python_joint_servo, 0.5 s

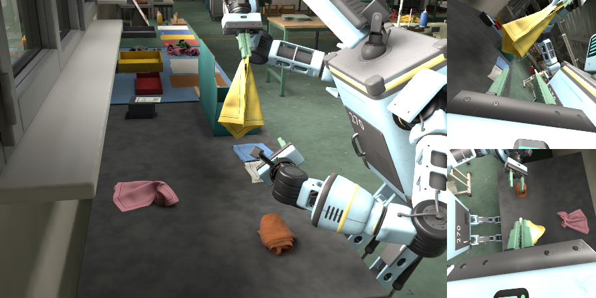R joints 126 26 -51 85 113 -101 -23, 484 -68 436, -4 57 -82, 100 8 0, 3. L joints 65 55 -39 106 149 -60 -38, 455 154 224, -8 -100 0, -76 6 64, 52. Torso joints 397. Base. Camera 792 1245 710, -17 -90 -40, -98 18 2
right.servo_j([2.203, 0.446, -0.892, 1.476, 1.971, -1.768, -0.395])
right.gripper.move(0.003)
left.servo_j([1.132, 0.969, -0.683, 1.851, 2.600, -1.043, -0.664])
left.gripper.move(0.052)
torso.move(0.397)
base.move(0.000, 0.000, 0.000)

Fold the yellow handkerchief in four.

right.servo_j([2.262, 0.427, -0.867, 1.482, 2.025, -1.789, -0.321])
right.gripper.move(0.004)
left.servo_j([0.943, 0.881, -0.490, 1.939, 2.620, -1.018, -0.479])
left.gripper.move(0.049)
